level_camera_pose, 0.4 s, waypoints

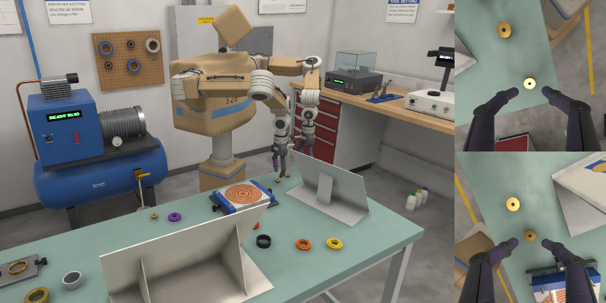R 220 674 1258, 0 100 0, 24 0 -97, 39, tips 0 -28 146, 0 27 147. L 363 673 1372, 0 100 0, -24 0 97, 39, tips 0 28 146, 0 -28 146. Base. Camera 728, -1 41 91, 100 1 0
R555669565500600500524500403039t500500500i500500500 L591668593500600500476500597039t500500500i500500500 B500500500

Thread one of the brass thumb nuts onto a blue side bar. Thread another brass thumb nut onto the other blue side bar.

R555677564500600500523500403039 L591677593500600500476500597040
